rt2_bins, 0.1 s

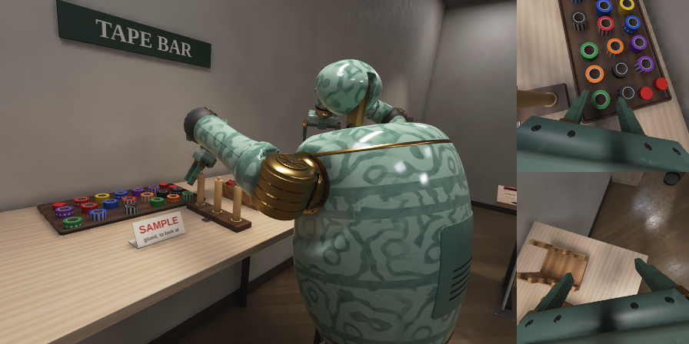R 489 -324 240, 32 -38 -87, -76 -65 0, 110. L 669 158 76, 13 49 -86, 96 -27 -1, 50. Base. Camera -220 602 345, 74 -64 -22, -64 -77 8

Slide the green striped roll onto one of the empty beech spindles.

0 128 128 128 128 128 128 0 128 128 123 128 128 128 139 128 128 128
